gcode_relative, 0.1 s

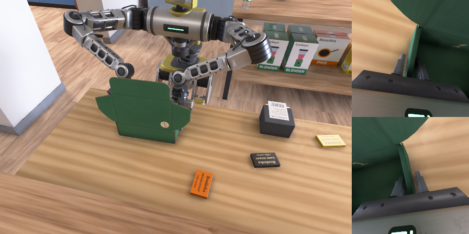R 467 -122 37, 43 4 -90, 11 -99 1, 27. L 440 110 36, 43 5 -90, 11 -99 0, 27. Base. Camera 1070 308 711, -69 -22 -68, -31 95 0

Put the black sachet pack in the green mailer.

T1 G91 G1 X0.0 Y0.0 Z20.7
T2 G91 G1 X0.0 Y0.0 Z20.6
